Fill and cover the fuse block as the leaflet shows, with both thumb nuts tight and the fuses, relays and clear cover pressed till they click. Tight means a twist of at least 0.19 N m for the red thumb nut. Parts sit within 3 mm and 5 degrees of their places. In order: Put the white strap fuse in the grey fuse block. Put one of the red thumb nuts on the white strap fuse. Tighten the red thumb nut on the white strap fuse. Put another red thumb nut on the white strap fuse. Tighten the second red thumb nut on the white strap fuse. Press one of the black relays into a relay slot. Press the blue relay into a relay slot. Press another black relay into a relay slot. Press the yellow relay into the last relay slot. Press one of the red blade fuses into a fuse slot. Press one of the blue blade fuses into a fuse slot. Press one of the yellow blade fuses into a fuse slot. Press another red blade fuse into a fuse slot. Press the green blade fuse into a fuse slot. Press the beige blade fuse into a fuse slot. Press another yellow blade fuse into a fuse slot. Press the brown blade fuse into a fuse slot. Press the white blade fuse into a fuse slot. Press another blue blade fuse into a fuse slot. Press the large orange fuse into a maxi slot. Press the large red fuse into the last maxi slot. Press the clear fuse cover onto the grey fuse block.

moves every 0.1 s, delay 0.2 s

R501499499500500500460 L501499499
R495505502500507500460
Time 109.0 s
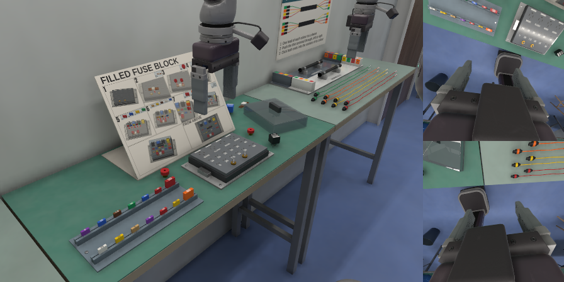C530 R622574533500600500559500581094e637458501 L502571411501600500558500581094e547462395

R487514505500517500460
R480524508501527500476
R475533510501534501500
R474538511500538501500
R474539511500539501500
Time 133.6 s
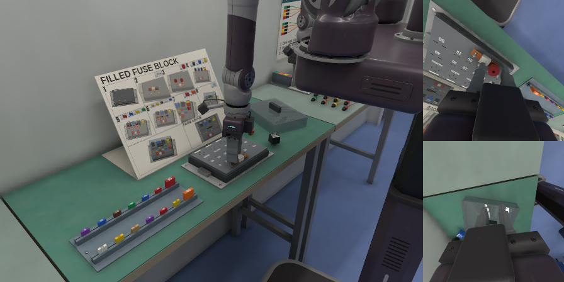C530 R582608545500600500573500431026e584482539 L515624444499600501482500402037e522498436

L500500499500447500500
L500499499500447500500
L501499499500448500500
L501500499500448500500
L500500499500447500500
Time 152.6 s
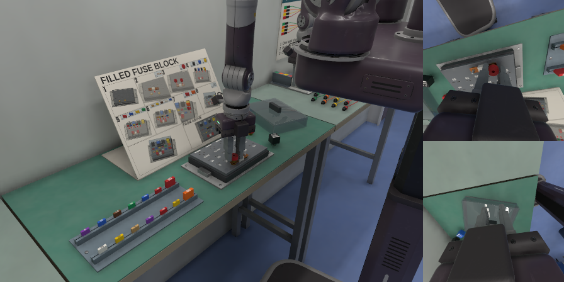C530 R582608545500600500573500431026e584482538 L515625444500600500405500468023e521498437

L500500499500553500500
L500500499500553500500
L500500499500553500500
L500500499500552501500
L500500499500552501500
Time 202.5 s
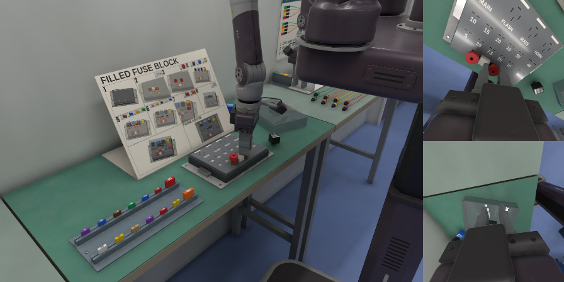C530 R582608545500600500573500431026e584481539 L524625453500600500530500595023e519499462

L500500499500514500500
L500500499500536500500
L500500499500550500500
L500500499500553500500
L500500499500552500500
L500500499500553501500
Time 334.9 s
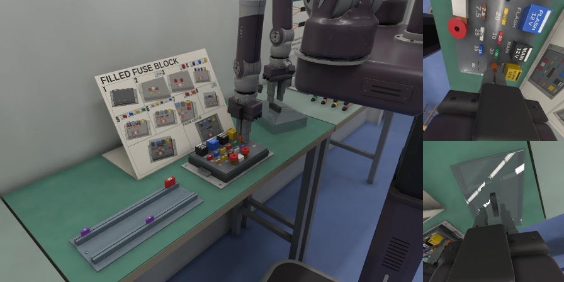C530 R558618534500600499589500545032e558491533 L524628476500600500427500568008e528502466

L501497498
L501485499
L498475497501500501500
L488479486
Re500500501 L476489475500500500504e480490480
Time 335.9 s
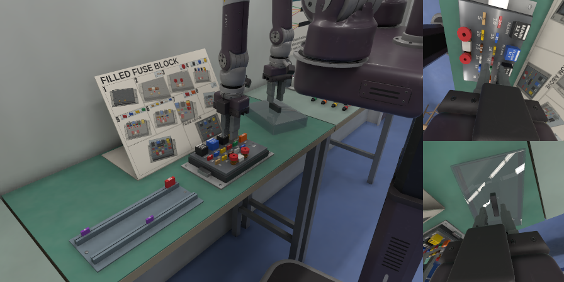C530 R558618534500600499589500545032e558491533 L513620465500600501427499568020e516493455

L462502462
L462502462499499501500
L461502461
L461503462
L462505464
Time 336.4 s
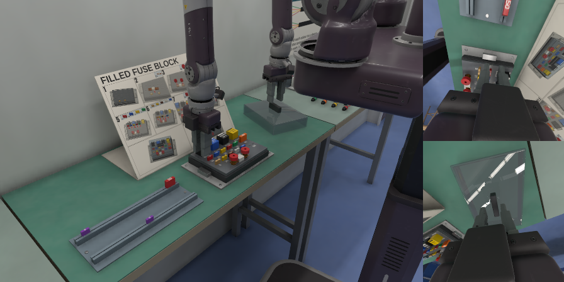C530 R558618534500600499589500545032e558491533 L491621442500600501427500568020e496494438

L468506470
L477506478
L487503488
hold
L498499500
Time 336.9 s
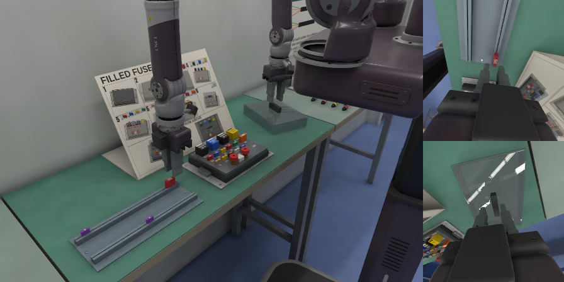C530 R557618534500600499589500545032e558491533 L475624425500600501427500568020e482497422

hold
hold
hold
hold
L501509499499500500500
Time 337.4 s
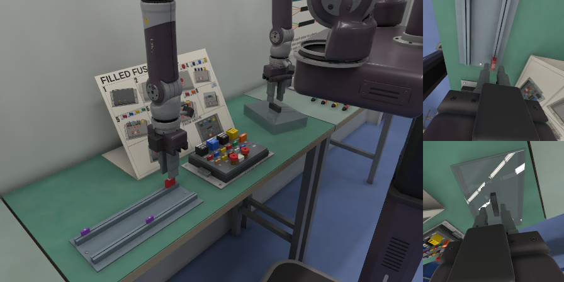C530 R558618534500600499589500545032e558491533 L473625424500600500427500568020e481498421

L501519500
L501518500
L501512499
L501505499
hold
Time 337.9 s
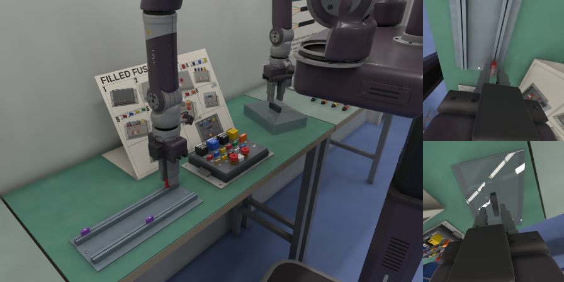C530 R558618534500600499589500545032e558491533 L473631424500600499427501568020e482504421

hold
hold
L501500500500500500480
hold
hold
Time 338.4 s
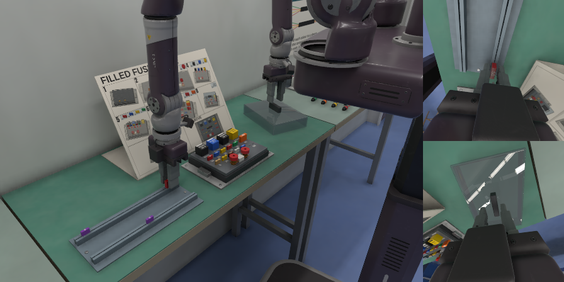C530 R558618534500600499589500545032e558491533 L473632424500600500427500568020e482506421

hold
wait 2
L501485499
L503473501501500500500
L515475511
L529483521
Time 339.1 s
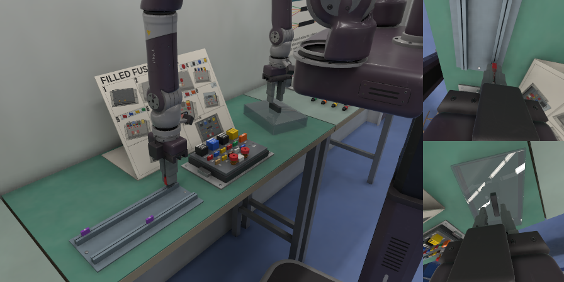C530 R557618534501600499589500545032e558491533 L473628424500600500427500568008e482503421

L538487528
L544490531
L545492533
L545493533
L544494532
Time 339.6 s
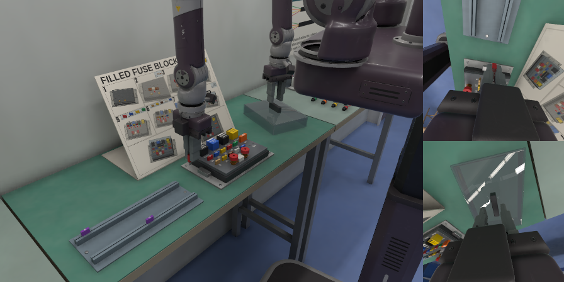C530 R558618534500600499589500545032e558491533 L490620438500600500427500568008e493493433

L545495533
L544496533501501499500
L544498533
L544501533
L542504531
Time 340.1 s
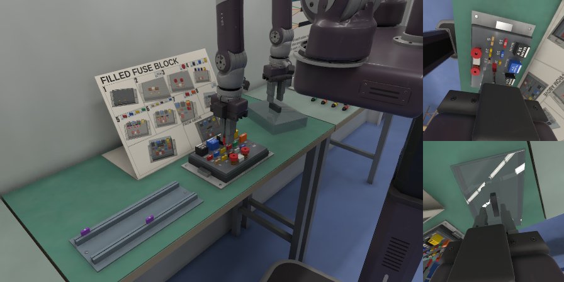C530 R558618534500600499589500545032e558491533 L514617457499600500427500568008e513490453

L532509525
L521513516
L511509507
hold
hold
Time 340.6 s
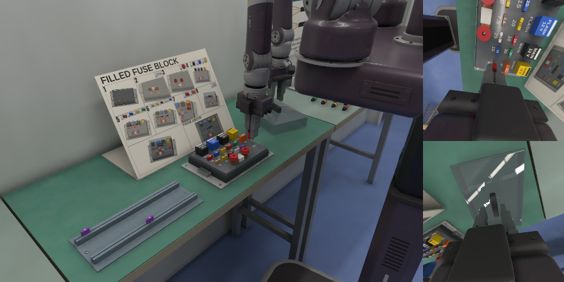C530 R558618534500600499589500545032e558491533 L531622470500600500427500568008e532494465

hold
hold
hold
hold
L500500498
hold
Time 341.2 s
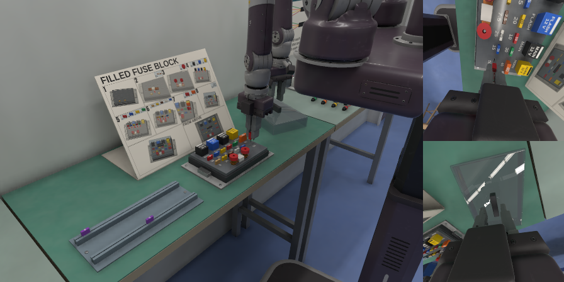C530 R558618534500600499589500545032e558491533 L531622471500600500427500568008e532495465

hold
hold
L500502499
L499506499
L499508499
L500507499
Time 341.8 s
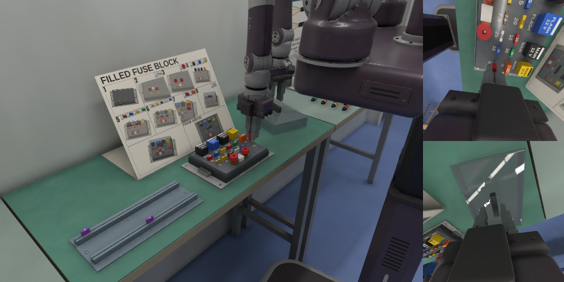C530 R558618534500600499589500545032e558491533 L531623470500600500427500568008e532496466

L500506498
L500506499
L500507499
L500505499
L500505499
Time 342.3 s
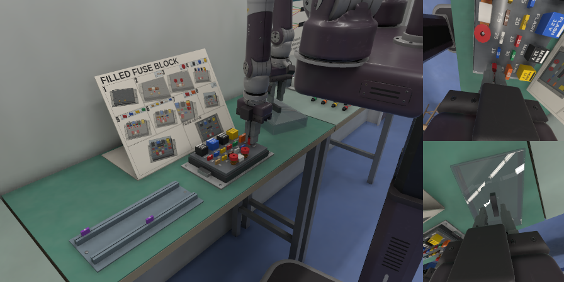C530 R558618534500600499589500545032e558491533 L531627470500600500427500568008e532499466

L500505499
L500506499
hold
L500504499
hold
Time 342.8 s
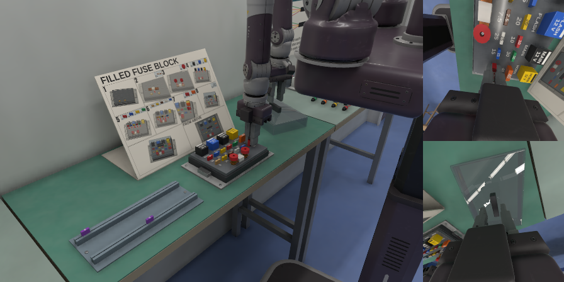C530 R558618534500600499589500545032e558491533 L531628470500600500427500568008e532501467

hold
hold
L500501499
L500499499500500500510
L500499499500500500508
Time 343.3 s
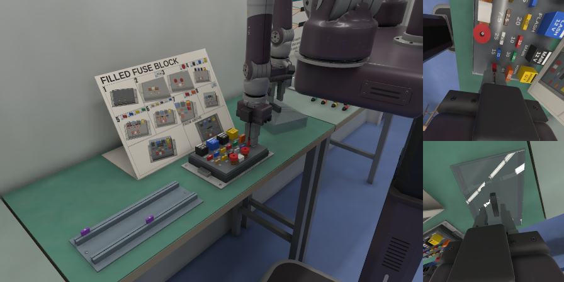C530 R558618534500600499589500545032e558491533 L531628470500600500427500568008e532501467

R501500498 L500496498
R502509498 L500485498
R503517499501500500500 L499475497
R503517500 L492477485
R501512499 L483483472
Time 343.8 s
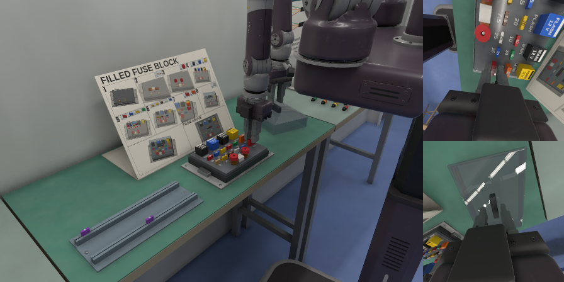C530 R558621534500600499589500545032e558493533 L530624470500600500427500568016e532498466

R500505498 L476487462
R499500498501500500468 L473488457
R500499498 L472489455
R501499499500500500500 L472490455
L473491456
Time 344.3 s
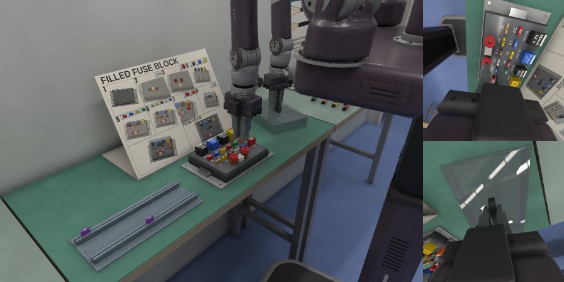C530 R558625534501600500589499545013e557499534 L519615453501600501427500569016e520488456

L472491456
L472491455
L473491455
L472492455
L472493455
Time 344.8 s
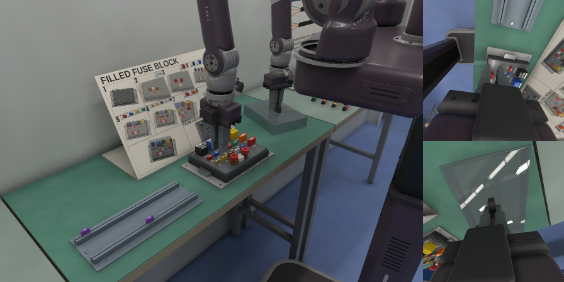C530 R558626534500600500589500545013e557499535 L505611432501600501427500568016e500483434

L472494455
L473495457
L478497465
L484500474
L491501486
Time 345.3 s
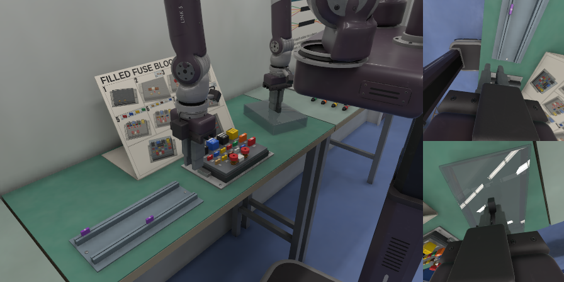C530 R558626534500600500589500545013e557499535 L489607406501600501427500568016e491480407

hold
hold
hold
R501499499
hold
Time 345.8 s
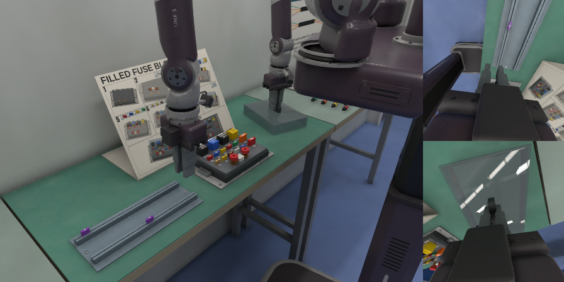C530 R558626534500600500589500545013e557499535 L485607401501600500427500568016e489480401

hold
R501498499
hold
L501499499
hold
hold
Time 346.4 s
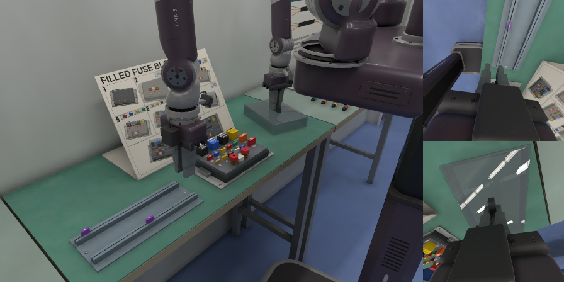C530 R558625533501600500589499545013e557499534 L485607401501600500427500568016e490480401

R500484500
R499471497500501501500
R492471486500507501500
R484476473500514500500
R477481463500519500500
R473485457499521500500
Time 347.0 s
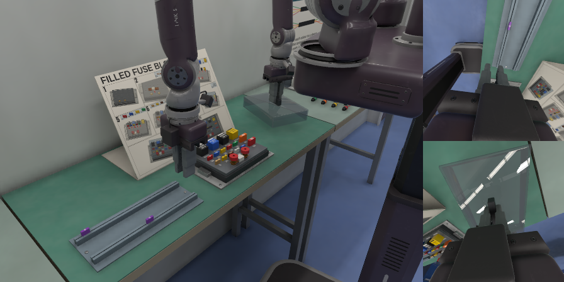C530 R557616531500600500591500541013e556490531 L486607401501600500427500568016e490480401

R471487455499521501500
R472488455499521501500
R473489455499521501500
R472490455499521501500
R471492454499521501500
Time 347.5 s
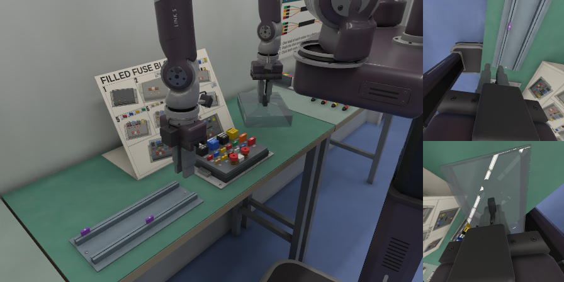C530 R542608508500600501600500502013e543482507 L485607401501600500427500568016e490480401

R471493454499521501500
R471494455499522501500
R470495455500521500500e495501460
R468497454500521500500e497504461
R470500456500521501500e496509465
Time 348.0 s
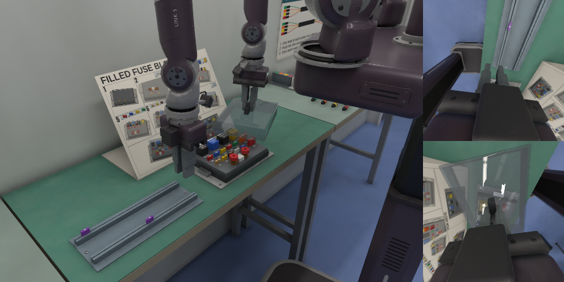C530 R526605483500600500592500462013e536479482 L485607401501600500427500568016e490480401

R479507465499517501500e495513474
R486511476499513501500e495515483
R493507488499507501500e497510491
Re499503497
R501499500
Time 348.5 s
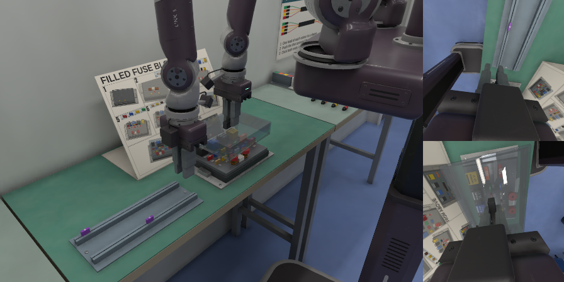C530 R513606464501600501576500435013e534484465 L485608401501600500427500568016e490480401

hold
hold
hold
R501499501
hold
hold
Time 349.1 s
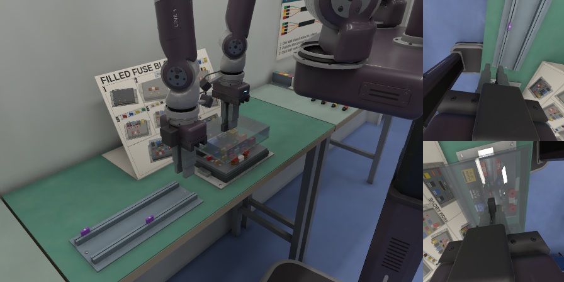C530 R512608462500600500573500432013e534485465 L485607401501600500427500568016e490480401

hold
R502503501
R504510501500501500500
R504514501
R502515501
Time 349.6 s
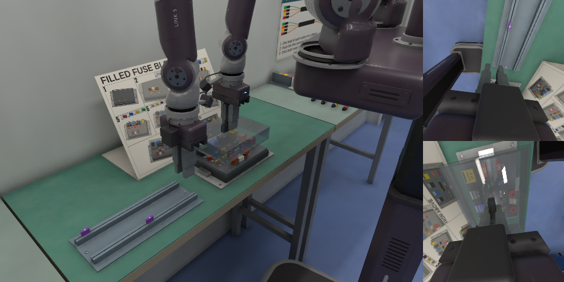C530 R512609462500600500573500431013e534486465 L485607401501600500427500568016e490480401

R502513501
R502508500
R502505500
R502505500
R501505500
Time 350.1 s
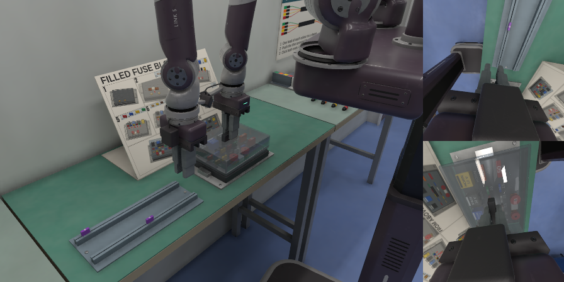C530 R513616462500600500572500431013e531492465 L485607401501600500427500568016e490480401

R501505500
R501506501
R502507501
R502508501
hold
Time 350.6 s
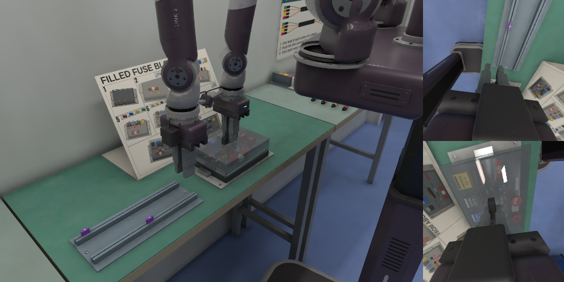C530 R513619462500600500572500431013e531495465 L485607401501600500427500568016e490480401

hold
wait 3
R502503501
R502501501500500500513
R502500501
hold
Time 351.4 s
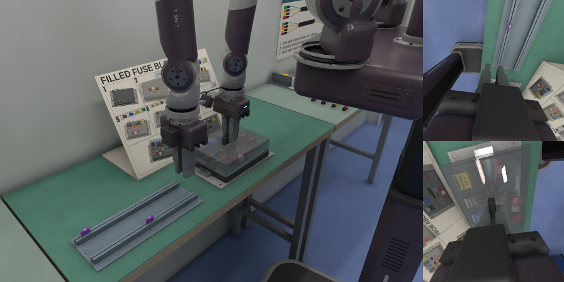C530 R513619462500600500572500431013e531495465 L485608401501600500427500568016e490480401

R502499500
R502496500 L502499500500500500534
R501484500
R502472500
R507469501
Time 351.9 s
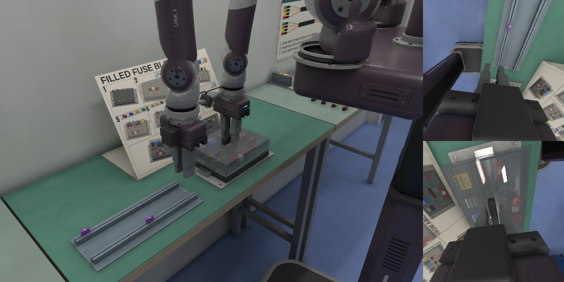C530 R513618462500600500572500431026e531495465 L485607401501600500427500568033e490480401

R514470503500500500524
R519470505
R522468506
R525468506
R526470506
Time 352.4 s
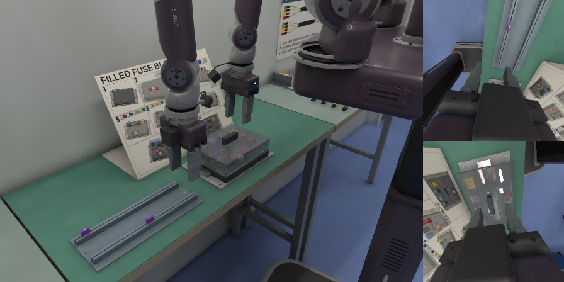C530 R519601464499600500572500431050e537479466 L485608401501600500427500568050e490480401

R522478505
R517486504
R510493503
hold
hold
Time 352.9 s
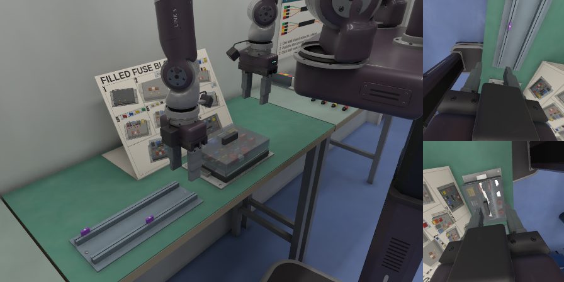C530 R530589466499600500572500431050e546465468 L485607401501600500427500568050e490480401

hold
hold
hold
R502499500 L502499501
R502499500 L502498502
hold
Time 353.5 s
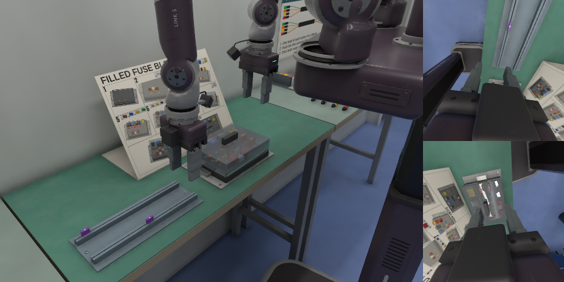C530 R530589466500600500572500431050e546464468 L485607401501600500427500568050e490480401

R502500501
hold
hold
hold
hold
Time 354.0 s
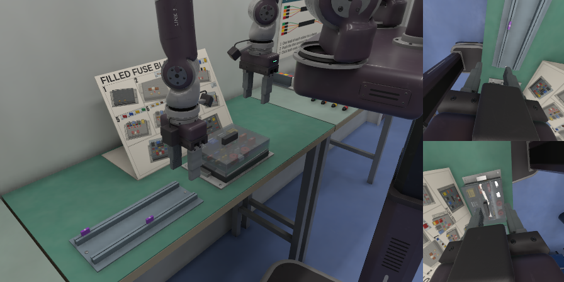C530 R530589467500600500572500431050e547464468 L485607401501600500427500568050e490480401

hold
hold
hold
hold
hold
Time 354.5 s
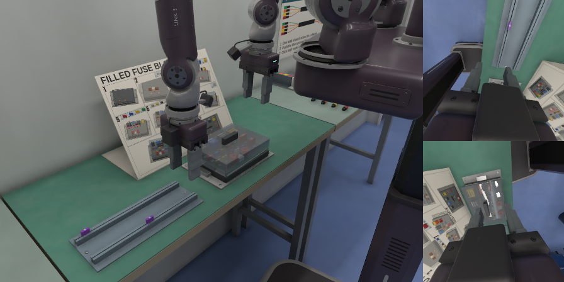C530 R530589467500600500572500431050e547464468 L485607401501600500427500568050e490480401

done
